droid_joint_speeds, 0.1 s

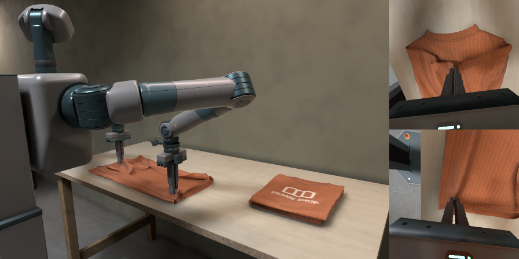R joints 97 37 -124 132 -106 64 8, 428 -174 35, 0 0 -100, 100 -1 0, 7. L joints 91 57 -110 113 82 -72 -33, 535 329 46, 0 0 -100, 100 -1 0, 3. Torso joints 708. Base. Camera -355 -938 503, 76 62 -19, 63 -78 -3

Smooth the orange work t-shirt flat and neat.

[-0.12, -0.04, -0.02, -0.03, -0.01, -0.02, 0.02, 0.94, 0.00, 0.00, 0.00, 0.00, 0.00, 0.00, 0.00, 1.00, 0.000, 0.000, 0.000, 0.00]
